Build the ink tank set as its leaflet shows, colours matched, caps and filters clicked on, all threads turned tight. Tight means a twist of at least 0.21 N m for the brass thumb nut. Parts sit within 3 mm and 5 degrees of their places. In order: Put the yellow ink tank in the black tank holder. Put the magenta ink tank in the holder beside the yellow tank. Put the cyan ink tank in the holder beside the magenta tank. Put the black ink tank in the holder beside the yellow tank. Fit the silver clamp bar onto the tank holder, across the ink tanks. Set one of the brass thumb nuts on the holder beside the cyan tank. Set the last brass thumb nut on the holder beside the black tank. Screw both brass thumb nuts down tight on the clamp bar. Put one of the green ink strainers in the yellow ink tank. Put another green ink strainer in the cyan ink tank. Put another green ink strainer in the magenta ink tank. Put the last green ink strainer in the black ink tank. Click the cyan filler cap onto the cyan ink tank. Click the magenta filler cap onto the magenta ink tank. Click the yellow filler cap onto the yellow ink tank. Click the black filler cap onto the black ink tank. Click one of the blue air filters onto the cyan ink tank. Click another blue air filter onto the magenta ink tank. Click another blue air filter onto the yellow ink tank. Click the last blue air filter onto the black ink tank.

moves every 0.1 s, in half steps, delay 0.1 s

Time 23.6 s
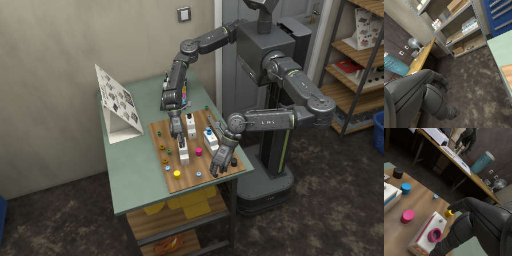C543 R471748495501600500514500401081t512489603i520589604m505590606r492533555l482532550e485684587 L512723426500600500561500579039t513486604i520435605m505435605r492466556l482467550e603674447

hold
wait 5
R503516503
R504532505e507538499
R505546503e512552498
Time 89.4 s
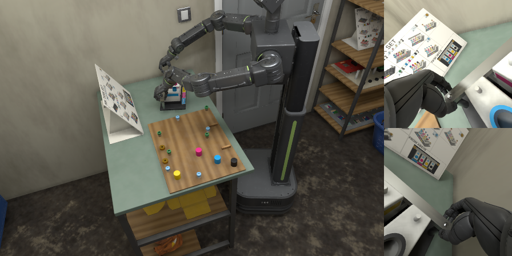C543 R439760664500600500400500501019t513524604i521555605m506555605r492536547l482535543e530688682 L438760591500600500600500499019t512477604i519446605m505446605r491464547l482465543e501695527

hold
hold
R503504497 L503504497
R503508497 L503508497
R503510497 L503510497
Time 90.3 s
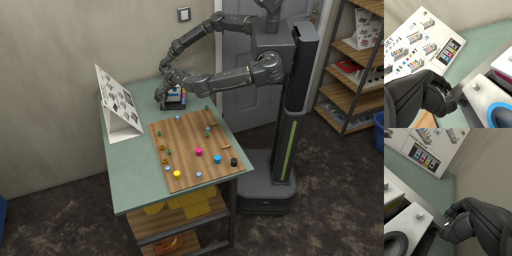C543 R439763664500600500400500501019t513524604i521555605m506555605r492536547l482535543e530689681 L438763591500600500600500499019t512477604i519446605m505446605r491464547l482465543e501697528

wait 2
Rt501511497i498493498m500495498 Lt501489497i500506498m500506498
R503496497t500501500i500499500m500499500 L503498497t500499500i500501500m500501500
Rt500499500i500501500m500501500 Lt500501500i500499500m500499500
R503494497t500499500i501502500m500502500 L503494497t500501500i500498500m500498500
R503486497t500499500i500502500m500502500 L503488497t500501500i500498500m500498500
R503474497t500498500i500503500m500503500 L502476499t500502500i500497500m500497500
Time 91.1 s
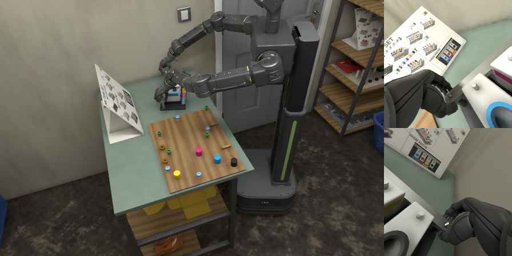C543 R439763664500600500400500501023t513522605i521557605m506557605r492536547l482535543e530690681 L439763591500600500600500499023t512479604i519444605m505444605r491464547l482465543e501697528

R503448497t500492500i500507500m500507500r500500502l500499503 L502450499t500508500i500493500m500492500r500500501l500500502
R503424497i499506500r500499503 L502422499t500507500i500493500r500502505l500501503
R503404497t500495500r500498506l501498505 L503402497r500501504l501502505e487446485
R503400497i499502500l500500503e512456514 L505398496t501501500
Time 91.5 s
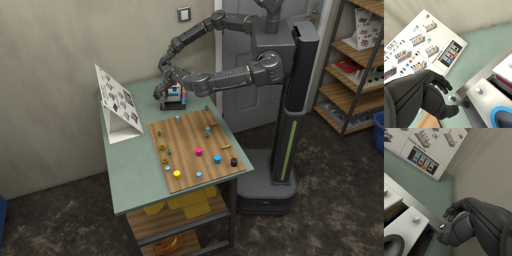C543 R439757664500600500400500501035t513516605i521563605m506563605r492536549l481534545e531687683 L438757591500600500600500500035t512485604i519438605m505437605r491465549l481466545e500694527

R503424497r500500503l500500503e504464507 L503422497r500500502l500500502
R503454497r500500502 Ll500500501
Rr500500502 Lr500500502l500500502
hold
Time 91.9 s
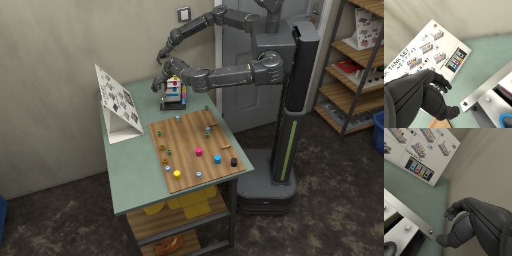C543 R439744664500600500400500501038t513514605i520565605m506565605r492534554l481534548e533681685 L439744591499600500600501499038t513486604i519436605m505435605r491466553l482467548e499686524

Rl501499501 Lr500500502
L503496497
hold
Lr500501501 B500501507
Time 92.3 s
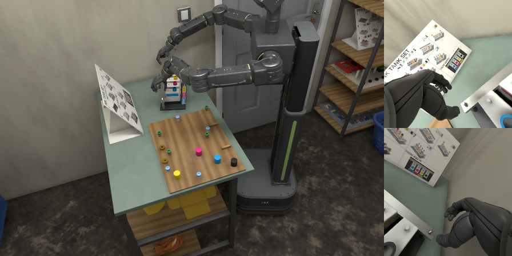C543 R439744664500600500400500501038t513514605i520565605m506565605r492534555l482533550e533681685 L438744591500600500600500499038t513486604i519436605m505435605r491466555l482467550e499686524

B500503518
B500505532
B500507545
B500508557
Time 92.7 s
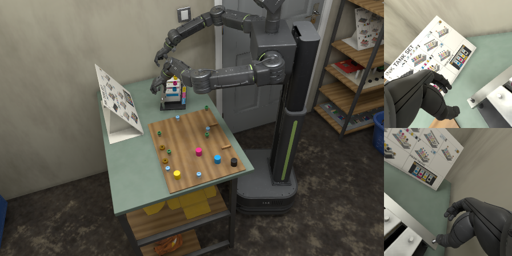C543 R435744656500600499400500497038t513514605i520565605m506565605r492534555l482533550e527681681 L438743583500600500600500504038t513486604i519436605m505435605r491466556l482467550e501686519

B500509566
B499511573
B499512577
B499512580
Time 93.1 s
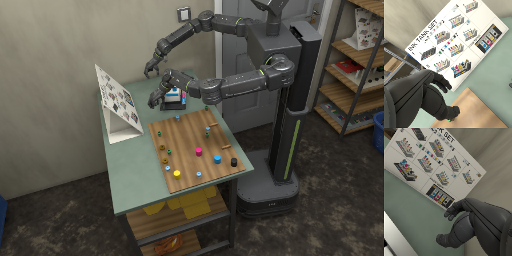C543 R422744621500600500402500479038t513514605i520565605m506565605r492534555l482533550e509681663 L438744550500600500598500522038t513486604i519436605m505435605r491466556l482467550e512686499

B500511580
B500511577
B500511571
B499510564
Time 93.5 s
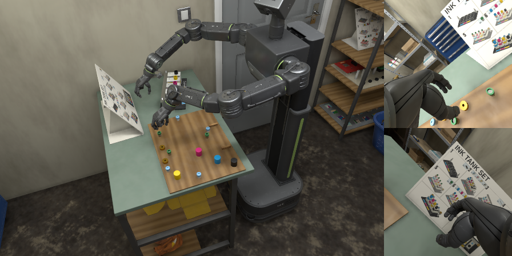C543 R416744576500600500410500457038t513514605i520565605m506565605r492534555l482533550e491681636 L447744510500600500590500543038t513486604i519436605m505435605r491466556l482467550e531686477

B499508554
B500506542
B500504529
B500502516
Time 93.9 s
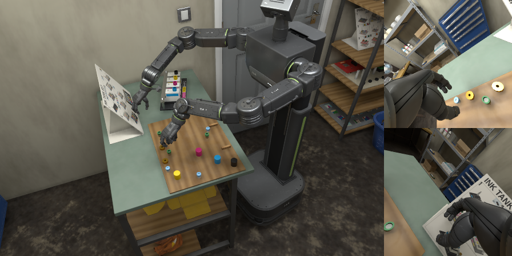C543 R418743544500600500418500443038t513514605i520565605m506565605r492534555l482533550e482681615 L460743484500600500582500557038t513486604i519436605m505435605r491466556l482467550e547686465

hold
hold
hold
hold
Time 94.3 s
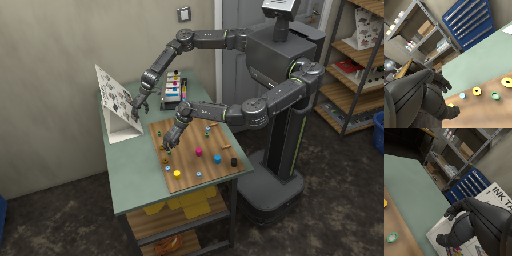C543 R419744539500600500419500441038t513514605i520565605m506565605r492534555l482533550e481681612 L462744480500600500581500559038t513486604i519436605m505435605r491466556l482467550e550686463

hold
R517506473t500497500i500503500m499503501 L529494479500498500500t500501500
R532516448t500493500i500506500m499507501 L555488457500496500500
R547528416500502500500t500494500i500506500m500506500 L587482430500494500500
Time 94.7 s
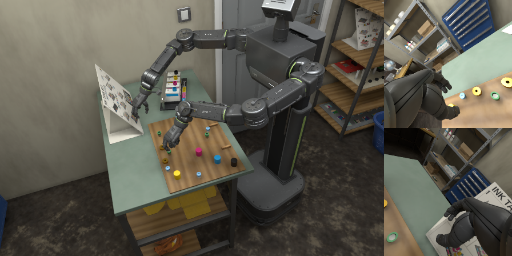C543 R419744539500600500419500441039t513514605i520565605m506565605r492534555l482533550e481681611 L462743480500600500580500559038t513486604i519436605m505435605r491466556l482467550e550686462

R558534395 L607478413500492500500e587482404
R565540384500504500500 L620478403500492500500e601480403
R568542378 L626478401502492499500e609480409
R568542378 L626476401502492499500e621476415
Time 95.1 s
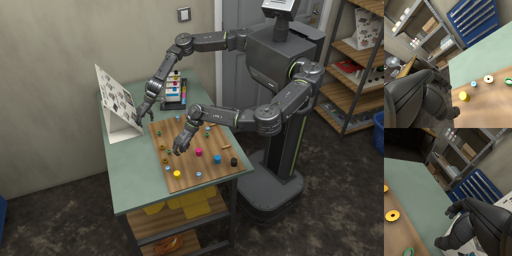C543 R426749525501600500419501442050t513508605i520571605m506571605r492534555l482533550e480683602 L476741468499600499578501562039t513487604i519436605m505435605r491466556l482467550e562684448

R569542377500502503500 L627476399502492499500
R569542377500504503500e513530388 L627476399502490499500
R569542377e521530384 L627476399500490497500
R566540380e529530385 L627476399500488497500
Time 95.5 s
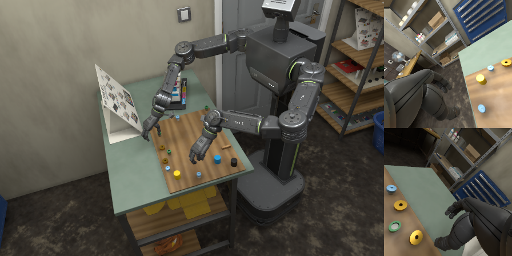C543 R436756506500600500418500443051t513508605i520571605m506571605r492534555l482533550e480688587 L494737453499600500576501565039t513487604i519436605m505435605r491466556l482467550e581680436

R563540385498502501500e536534384 L626478401500486497500
R551542408 L626478401500482497500
R539544434 L624476402502480499500
R525534464 L624476402500476500500
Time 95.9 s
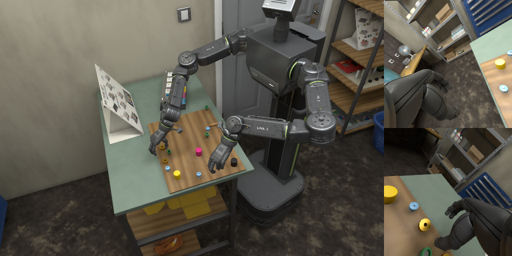C543 R445762488500600500417500444051t513508605i520571605m506571605r492534555l482533550e484692570 L513734437499600500571501571039t513487604i519436605m505435605r491466556l482467550e602678430

L624476402500474500500
L625476404499472498500
L624476402500472497500
L622476403500472497500
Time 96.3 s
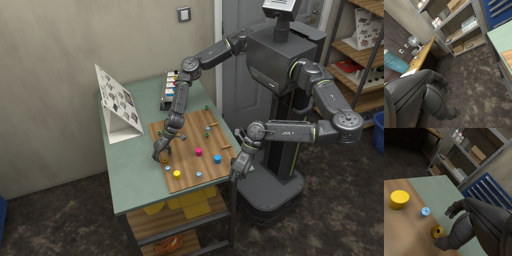C543 R448767483500600500417500445051t513508605i520571605m506571605r492534555l482533550e487695565 L532730422499600500561501579039t513487604i519436605m505435605r491466556l482467550e622677429

R500498503 L622476403499474498500
L621476405499474498500
R500498503 L618478407499474498500
L602480420500478500500
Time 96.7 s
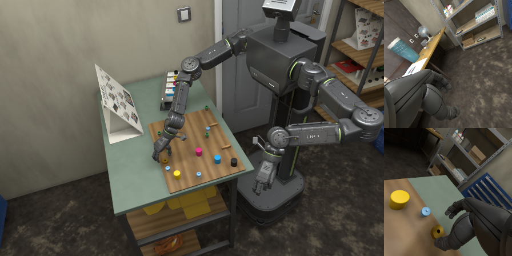C543 R448767483500600500417500445051t513508605i520571605m506571605r492534555l482533550e487696564 L551727406499600500549500587039t513487604i519436605m505435605r491466556l482467550e639677433

L584482435500482500500
L555488460500488500500
L532492479
hold
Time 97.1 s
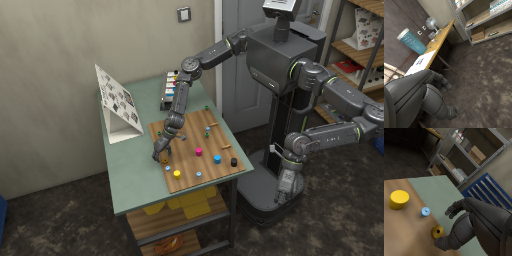C543 R448767483500600500417500445051t513508605i520571605m506571605r492534555l482533550e487696564 L565725395499600501540500592039t513487604i519436605m505435605r491466556l482467550e648677437

hold
hold
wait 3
R498498504 L498498504
L498498507
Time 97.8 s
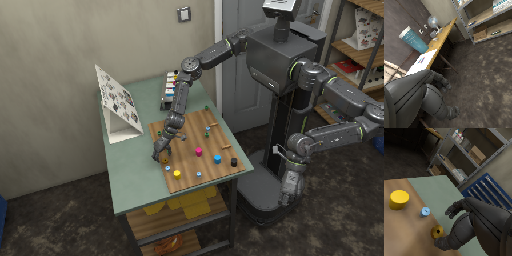C543 R448767483500600500417500445051t513508605i520571605m506571605r492534555l482533550e487696564 L566724394500600501539500592039t513487604i519436605m505435605r491466556l482467550e649677438

R498498507 L498498507
R499500506
hold
hold
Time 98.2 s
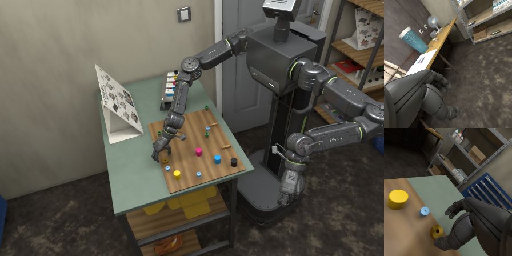C543 R448767483500600500417500445051t513508605i520571605m506571605r492534555l482533550e487696565 L566724394500600501539500592039t513487604i519436605m505435605r491466556l482467550e649677437

hold
R505516506t500503500i500498500m500498500
R507532512t500506500i500495500m500495500
R507542512t500506500
R505540509t500505500i500495500m500495500
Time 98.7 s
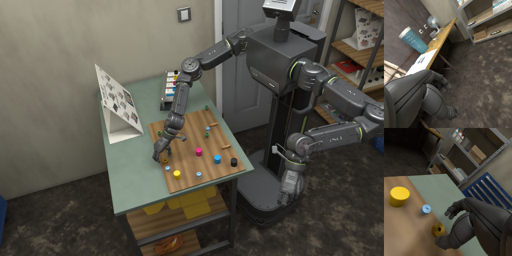C543 R448769484500600500417500445044t513511605i520568605m506568605r492534555l482533550e488697565 L566724394500600501539500592039t513487604i519436605m505435605r491466556l482467550e649677437

R504528505t500504500i500495500m500495500
Rt500504500i500495500m500495500
Rt500504500i500495500m500495500
Rt500504500i500495500m500495500
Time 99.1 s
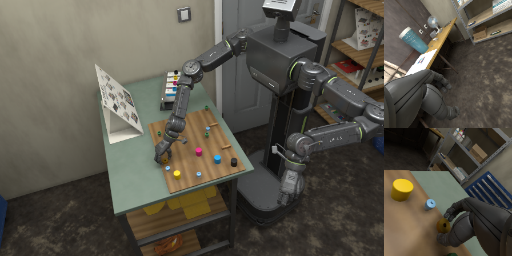C543 R449774484500600500417500445033t513516605i520562605m506562605r492534555l482533550e489700564 L566724394500600501539500592039t513487604i519436605m505435605r491466556l482467550e649677437

Rt500504500i500495500m500495500
Rt500504500i500494500m500495500
Rt500505500i500494500m500495500
Rt499500500i500499500m500495500
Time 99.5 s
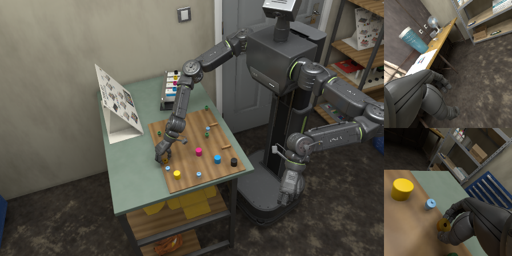C543 R449774484500600500417500445024t513520605i520557606m506556605r492534555l482533550e489700564 L566724394500600501539500592039t513487604i519436605m505435605r491466556l482467550e649677437

Rt500507498i499496499m500498499
Rt501515496i499493498m499496498r500500498l500500498
Rt502518495i499492497m499495497
Rt502513497i499493498m500495498r500500497l501500498
R501496504t502513497l501501498
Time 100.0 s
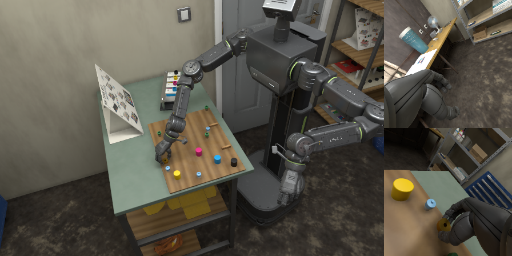C543 R449774484500600500417500445022t512521604i520556606m505555605r492534554l482533548e489700564 L566724394500600501539500592039t513487604i519436605m505435605r491466556l482467550e649677437

R501478504i499492498r500500498
R501456507r500500498l500500498
R497430528500502500500e472454539
R496416558500504500500r500500498l500500498
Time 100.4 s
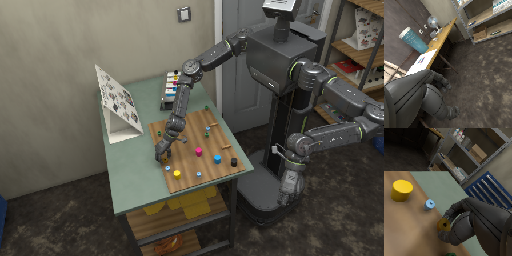C543 R449772484500600500417500445022t513521604i520556606m505555605r492534551l483533546e488699565 L566724394500600501539500592039t513487604i519436605m505435605r491466556l482467550e649677437

R491424596500508500500t501514496r500500498
R490442628502510499500t501516495i498491497m499494497r500500498l500501498
R486460649500510497500t502518495i498490497m499493497r500501498e470462636
R487470659500510497500
